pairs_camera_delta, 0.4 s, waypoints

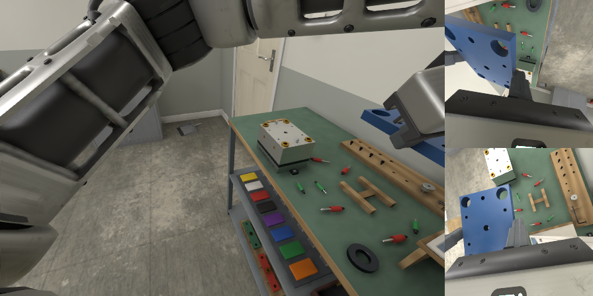R 380 -27 254, -19 39 90, 97 -5 23, 0. L 240 -13 238, 24 33 91, -96 21 17, 0. Base. Head 24 36. Camera 444, 0 -80 -59

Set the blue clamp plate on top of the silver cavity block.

R: position x=-5 y=+0 z=-3 rotation rx=+0.3 ry=-1.3 rz=+0.2 | L: position x=+3 y=-1 z=-1 rotation rx=+0.1 ry=+0.6 rz=-0.3 grip=+5 | base forward=+13 left=+0 turn_left=+2.6 | head pan=-0.4 tilt=+0.0
